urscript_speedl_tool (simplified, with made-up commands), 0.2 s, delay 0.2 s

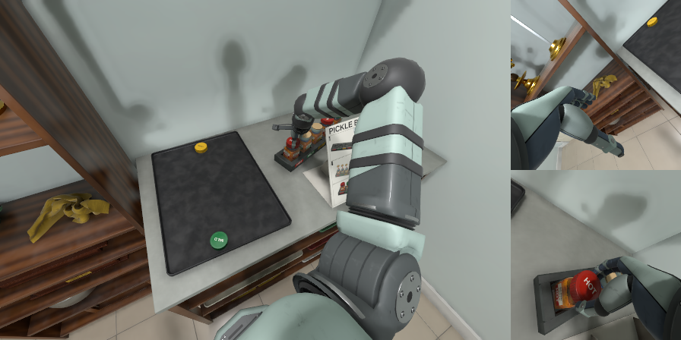R 159 523 616, 0 100 0, 23 0 97, 50, tips 13 7 104, 20 70 105, 5 69 105, -8 34 54. L -382 319 33, 0 100 0, 62 0 -78, 81, tips 13 10 103, 18 -89 104, 3 -89 105, -11 -90 102. Base. Head -39 49. Camera 640, 0 75 66, 100 0 0

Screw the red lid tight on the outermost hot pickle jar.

right: speedl(in_tool([-0.001, -0.004, -0.001, 0.02, 0.01, 1.53]), a=5)
right: rq_move(146)
right: set_thumb([0.000, 0.000, 0.000])
right: set_index([0.000, -0.006, 0.000])
right: set_middle([0.000, -0.005, -0.001])
right: set_ring([0.000, 0.000, -0.006])
left: speedl(in_tool([0.000, 0.000, 0.000, 0.00, 0.00, 0.00]), a=5)
left: rq_move(0)
left: set_thumb([0.000, 0.000, 0.000])
left: set_index([0.000, 0.000, 0.000])
left: set_middle([0.000, 0.000, 0.000])
left: set_ring([0.000, 0.000, 0.000])
set_base([0.000, 0.000, 0.00])
set_head([0.00, 0.00])
